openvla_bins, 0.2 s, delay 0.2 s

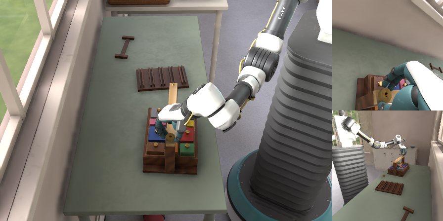R 12 80 1128, 1 72 70, -85 -37 38, 27, tips 13 25 124, 24 67 125, 6 67 125, -10 42 57, -22 42 51. Base. Camera 1030, 0 -71 -70

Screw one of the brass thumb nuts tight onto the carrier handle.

128 128 128 128 70 69 76 128 128 128 128 128 128 128 128 128 128 126 131 127 127 132 128 128 128
